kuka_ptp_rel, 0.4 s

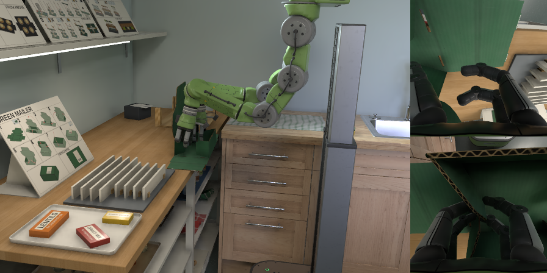R joints -10 2 30 65 139 121 56, 506 -120 895, -1 1 -100, -4 100 1, 0, tips 18 -1 142, 18 14 140, -18 3 142, -18 -11 144. L joints -10 2 17 90 127 123 57, 522 167 941, 20 14 -97, -5 99 14, 69, tips 18 -18 116, 18 -103 129, -18 -108 124, -18 -21 97. Torso joints 845. Base. Camera 81 1855 1477, 19 -95 -27, -98 -20 2

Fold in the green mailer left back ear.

R: PTP_REL {A1 -0.01, A2 0.12, A3 -0.06, A4 -0.12, A5 0.03, A6 -0.05, A7 0.04}
L: PTP_REL {A1 9.33, A2 -3.20, A3 6.60, A4 1.16, A5 -5.50, A6 11.27, A7 -17.39}
L: GRIP(69.5)
L: SET_middle({middle_x 0.0, middle_y 6.6, middle_z 6.8})
